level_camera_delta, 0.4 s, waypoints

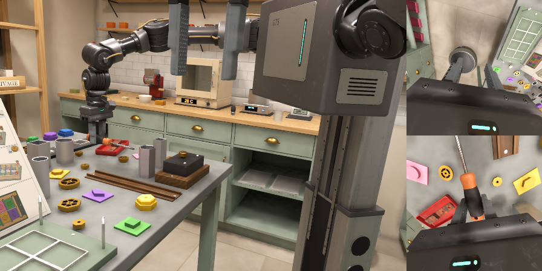R -356 298 1045, 1 100 0, -43 1 -90, 33. L 0 7 339, 0 100 0, -90 0 43, 50. Base. Camera 388, 2 24 97, 100 -7 0

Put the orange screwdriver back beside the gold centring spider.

R500564500500500501467 L500499500500502500500 B500500500
